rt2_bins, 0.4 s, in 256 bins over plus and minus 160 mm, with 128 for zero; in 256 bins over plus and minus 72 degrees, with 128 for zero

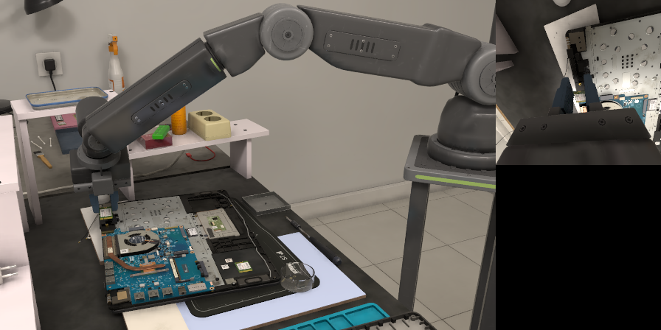R 601 182 68, 21 -27 -94, -79 -62 0, 21. Camera 42 901 477, 34 -87 -36, -93 -36 0

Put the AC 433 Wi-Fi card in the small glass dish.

0 89 151 133 133 119 116 255
